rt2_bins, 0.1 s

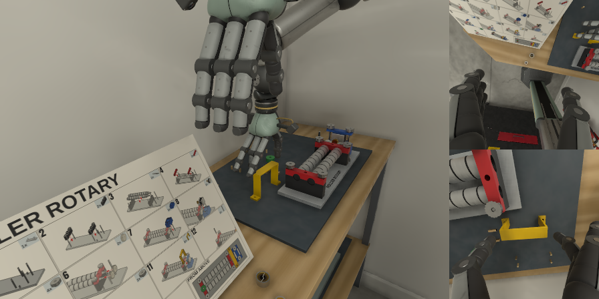R 530 -78 113, -1 1 -100, 20 98 1, 100, tips 0 -59 145, 23 103 129, 0 58 146, -23 103 129. L 402 258 389, 0 -1 -100, 0 -100 1, 126, tips 0 76 145, 23 -74 147, 0 -74 147, -23 -74 147. Base. Camera 258 549 473, 50 -76 -43, -85 -52 -6

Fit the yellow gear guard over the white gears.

0 128 128 128 128 128 128 52 128 128 128 128 128 128 128 128 128 128 128 128 128 128 128 128 128 128 0 128 128 128 128 128 128 128 128 128 128 128 128 128 128 128
